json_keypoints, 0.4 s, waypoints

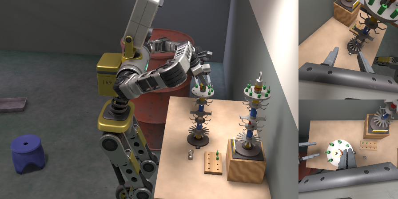R 399 -44 378, 48 13 -87, 27 -96 0, 2. L 405 158 248, 28 -67 -68, -92 -39 0, 56. Base. Camera 339 -1601 1205, -11 85 -52, 99 14 1
{"right": {"points": [341.2, -59.5, 481.7, 396.2, -33.1, 377.9, 402.1, -54.3, 377.9]}, "left": {"points": [371.2, 238.8, 329.7, 370.2, 143.3, 247.6, 440.6, 173.1, 247.6]}, "base": [0.0, 0.0, 0.000]}

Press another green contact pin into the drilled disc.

{"right": {"points": [341.2, -59.8, 463.4, 396.5, -34.2, 359.5, 401.9, -53.7, 359.6]}, "left": {"points": [371.2, 238.9, 329.9, 370.2, 143.5, 247.7, 440.6, 173.3, 247.8]}, "base": [-0.2, 0.1, 0.000]}
